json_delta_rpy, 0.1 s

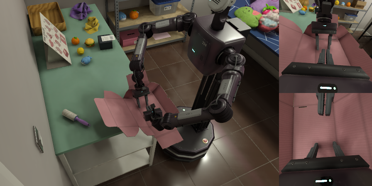R 474 -14 798, -2 49 -87, 100 5 0, 49. L 476 66 861, -12 -90 -43, -99 11 4, 4. Base. Camera 925 848 2015, -29 -60 -75, -92 39 4

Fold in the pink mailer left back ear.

{"left": {"position": {"x": 5.8, "y": 18.6, "z": 16.5}, "rotation": {"roll": -5.1, "pitch": 3.7, "yaw": 1.8}, "grip": 0.00}}
